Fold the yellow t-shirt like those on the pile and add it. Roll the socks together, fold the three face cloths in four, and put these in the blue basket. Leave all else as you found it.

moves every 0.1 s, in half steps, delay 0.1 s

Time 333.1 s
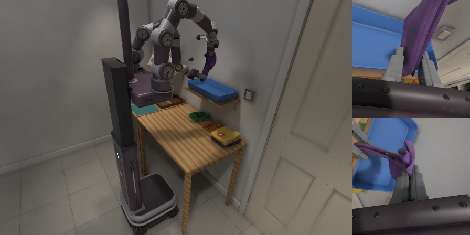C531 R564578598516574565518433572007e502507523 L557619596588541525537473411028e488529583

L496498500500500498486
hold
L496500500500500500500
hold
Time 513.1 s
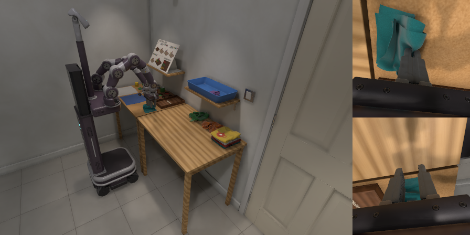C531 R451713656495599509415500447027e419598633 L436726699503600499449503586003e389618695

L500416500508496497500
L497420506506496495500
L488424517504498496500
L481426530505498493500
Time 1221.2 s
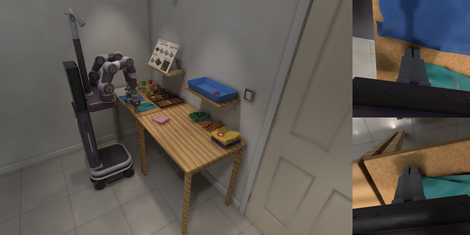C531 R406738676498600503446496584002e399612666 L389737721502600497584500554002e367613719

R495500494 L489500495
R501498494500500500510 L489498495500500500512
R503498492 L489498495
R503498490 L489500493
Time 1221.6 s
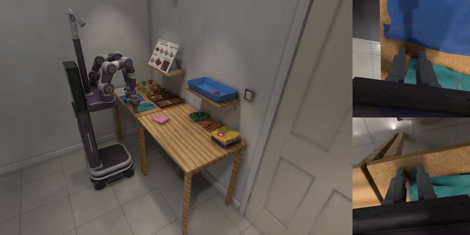C531 R405738675498600503446496584023e398612665 L387737720502600497584500554022e367613718

R503498488 L487500491
R503498488 L483498490
R499494488 L483494492
R497488488500500500504 L485486495500500500504
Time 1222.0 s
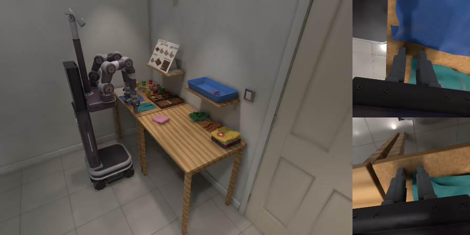C531 R406738672498600503446496584023e398612663 L384737719502600497584500554022e366613717

R497480488 L486478499
R495472490 L490470501
R497466494 L496466504
R504462498 L501462508
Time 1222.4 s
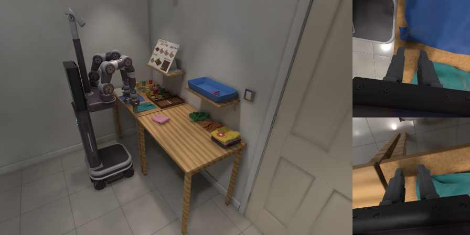C531 R406734670498600503446496584027e397608660 L381733718502600497584500554026e363608717

R510446501 L505446512
R517430504500500500503 L512428517500500500503
R521428512e493438489 L516426519
R528434519 L520432520
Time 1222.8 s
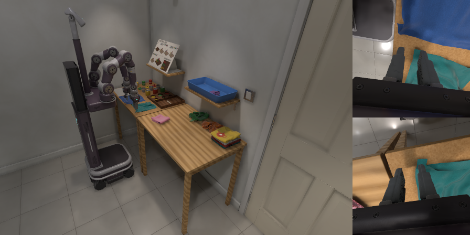C531 R408722670498600504446496584030e399596660 L383721721502600497584499554029e356599717

R539440528 L524440520
R548444537 L526444521
R561448548 L529448525
R565454552500500500503 L531454525500500500503
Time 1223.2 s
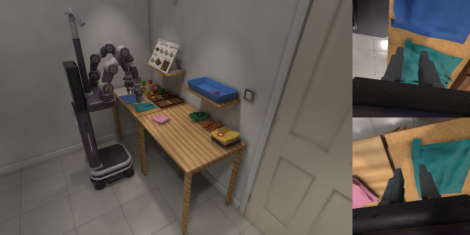C531 R417709676498600503446496584030e395588656 L388707726502600497584500554029e350592718

R555468543 L524468518
R537480530 L515482513
R518490516 L507492505
hold
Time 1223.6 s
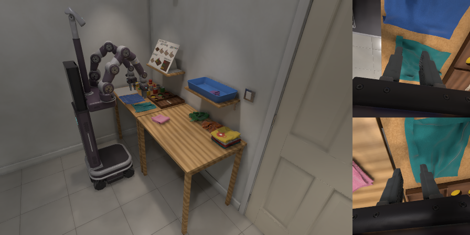C531 R429702686498600503446496584033e396589657 L393700730502600497584500554032e349590719

hold
hold
hold
hold
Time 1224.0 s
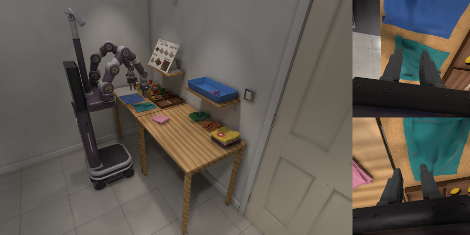C531 R429701686498600503446496584033e397589657 L394700730502600498584500554032e349590719

R498500500500494500500e496508496 L506502499e500512500
R498504500500488500505 L514508499498500500497
R500506500500480498500 L524516500496500498500
R502510500498472498505 L534524501496500496500
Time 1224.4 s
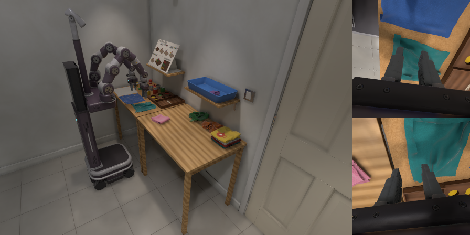C531 R429702686498600503441496581038e396590657 L396701730502600497584500554029e350592719

R502514502498466498500 L538528500496500496500
R502514502500466498504 L536526500496500496496
R502514500500468498500 L534524501
R500514500500468500505 L534524499498500496500
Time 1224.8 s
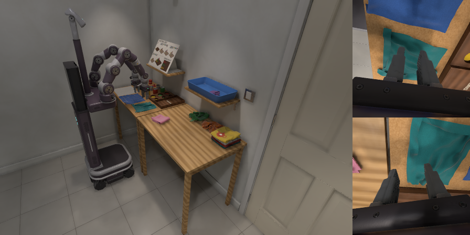C531 R430705687498600502423498564047e398592659 L404708731504600493584501554025e357598721

R500514502500466500500 L532524499495500494500
R502514502500466498504 L530524501496500496496
R502516502498468498500 L530524503496500496500
R502516502498468498505 L528524501496500496500
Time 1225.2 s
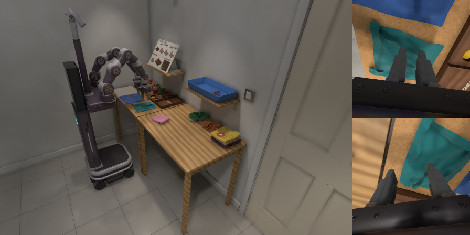C531 R431709687498600501409498542056e400594660 L412713731505599490584501554021e363604723

R502514504500466498500 L526524501496500496500
R502516502500468498504 L526522499496500496496
R502516502500468498500 L524520500495500494500
R502516502500468498506 L522520502
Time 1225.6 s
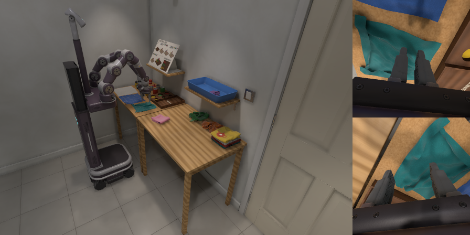C531 R432713688499600500402499518065e402597663 L418719731507599487585501553017e368610725

R502516502500468498500 L520520502498500496500
R500516504500466498506 L520518502496500496500
R501514506500466500500 L520516502496500496500
R499512508500468500506 L518514502
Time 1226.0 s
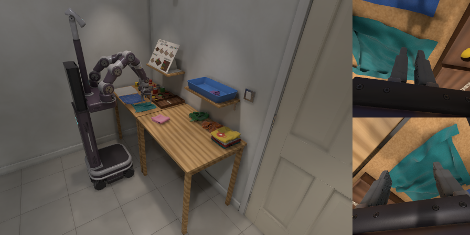C531 R432717689500600500400500492077e403600665 L423723732509598484585501553017e372616726

R497514510500468500500 L516514502498500496500
R495516513502468500506 L514514503496500496497
R493518513502468500500 L514516503
R493520515500468498505 L514520503498500498500
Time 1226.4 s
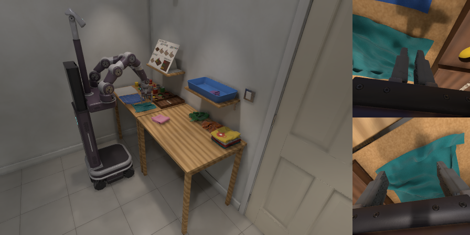C531 R432720691499600500405499468089e405603667 L427727732511598481585501553014e374620728

R494526517500466498500 L514526501498500496500
R494530517500470500500 L512530501498500496500
R491532515500482500500 L508532499
R493528513 L504532500
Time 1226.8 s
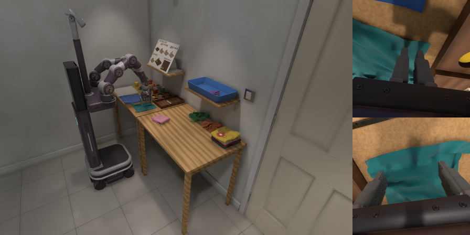C531 R431727695500600499415499447094e406608671 L430733733512597480585501553014e377627729

R495516507 L500520500
L500504500
hold
hold
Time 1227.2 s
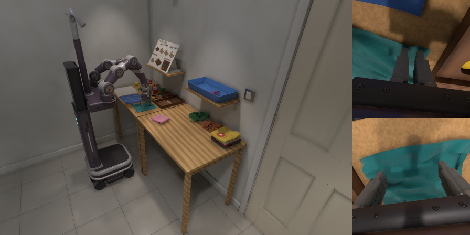C531 R430730696500600500416500446094e406611674 L431737733512597480585500553014e378631730

hold
L498500498
L500502498
L500504498
hold
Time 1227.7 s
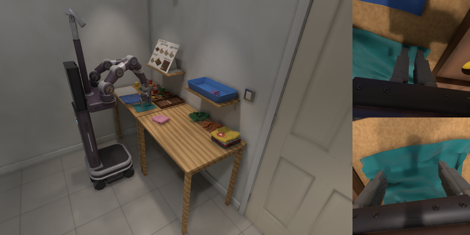C531 R430730696500600500416500446094e406611674 L431737732513597480585500553014e378631729

L498502498
L498504498
L496504502
L493504507
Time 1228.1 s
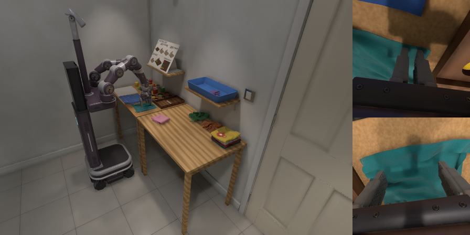C531 R430730696500600500416500446094e406611674 L431738732513597480585500553014e379631729

L491504509
L491506511
L489506511
L487506511
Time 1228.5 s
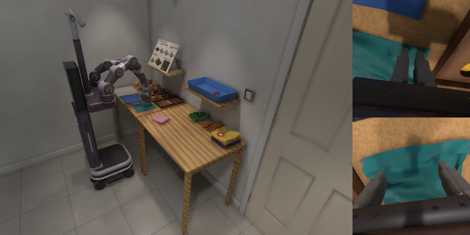C531 R430730696500600500416500447094e407611674 L430738734513597480585500553014e378631730

L487506511
L487508511
L487508511
L487508511
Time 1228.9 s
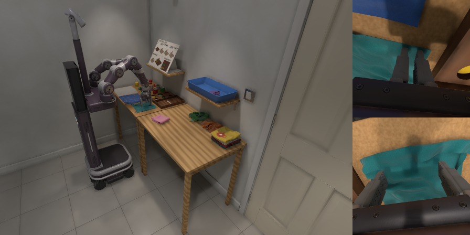C531 R430730696500600500416500446094e407611674 L429738736513597479585500553014e377631732

L487508511
L487508511
hold
hold
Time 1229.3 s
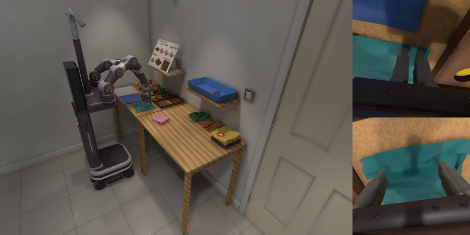C531 R430730696500600500416500446094e407611674 L428738738513597479585500553014e377631733

L492508503
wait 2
R492502505
R487506511 L492506503
R480514518
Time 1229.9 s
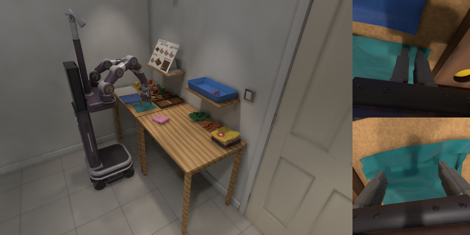C531 R430730696500600500416500447094e406611674 L428738738513597480585500553014e377631733

R476522520
R480532518
R487534511
R494524503 L494504501
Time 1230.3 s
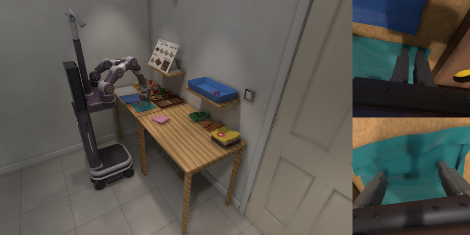C531 R426735700500600499415500447094e405615678 L427738738513597480585500553014e377631733

R501512494
R505504487
R507500485
R512500481
